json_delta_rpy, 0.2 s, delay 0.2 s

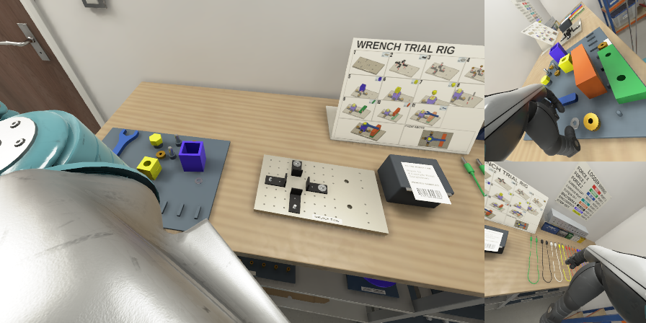R 537 -279 345, 0 1 -100, 100 0 0, 96, tips 15 -12 123, 21 106 124, 4 106 125. L 18 665 30, 0 0 -100, -94 34 0, 19, tips 17 -23 106, 17 -70 108, 6 -43 74. Base. Head 50 50. Camera 105 59 518, 42 49 -76, 76 -65 0

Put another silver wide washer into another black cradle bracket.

{"left": {"position": {"x": -0.6, "y": -0.8, "z": -4.2}, "grip": 0.19}}
